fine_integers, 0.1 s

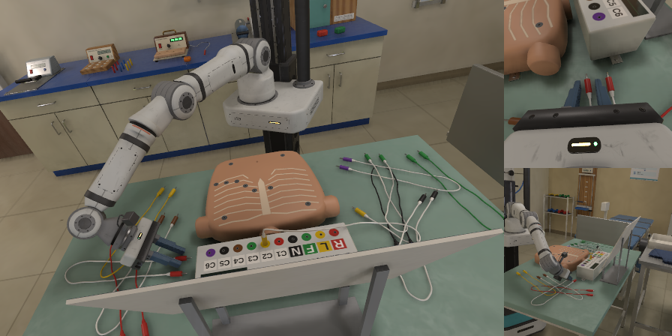R 739 68 795, -28 72 -64, 93 36 0, 26. Base. Camera 993 485 1374, -67 -41 -62, -42 90 -14
73853,6762,79543,-13292,-19326,-6175,2649,0,0,0

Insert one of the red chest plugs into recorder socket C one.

73823,6744,79413,-13319,-19358,-6151,2665,4,0,2
